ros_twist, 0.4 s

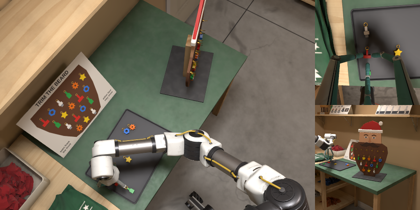R 497 139 48, 0 1 -100, -24 -97 -1, 32, tips 0 -23 200, 19 11 199, -19 12 199. Base. Camera 195 87 1415, 31 -23 -93, -66 -75 -3

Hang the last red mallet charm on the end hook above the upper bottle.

twist: {linear: {x: 0.000, y: -0.001, z: -0.003}, angular: {x: -0.01, y: 0.00, z: 0.01}}
gripper: {position: 0.032}
thumb: {thumb_x: 0.000, thumb_y: 0.000, thumb_z: 0.000}
index: {index_x: 0.000, index_y: 0.000, index_z: 0.000}
middle: {middle_x: 0.000, middle_y: 0.000, middle_z: 0.000}
cmd_vel: {linear: {x: 0.000, y: 0.000}, angular: {z: 0.000}}
